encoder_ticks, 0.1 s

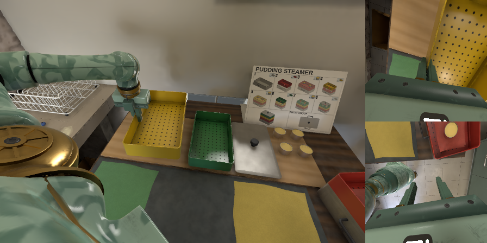R joints 81 75 -64 124 128 -111 40, 404 -316 1040, 11 12 -99, 70 -71 -1, 50. L joints 73 100 -74 118 112 -94 89, 338 505 972, 6 8 -99, 65 -76 -2, 3. Torso joints 329. Base. Head 45 42. Camera 129 59 1371, 52 53 -67, 71 -71 0
2969,2899,1321,3464,3505,785,2506,50,2877,3184,1203,3396,3322,975,3058,3,329,0,0,2048,2560,2526

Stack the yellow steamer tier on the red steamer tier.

2968,2900,1321,3464,3505,787,2505,50,2868,3150,1231,3447,3331,947,3156,0,329,0,0,2048,2560,2526
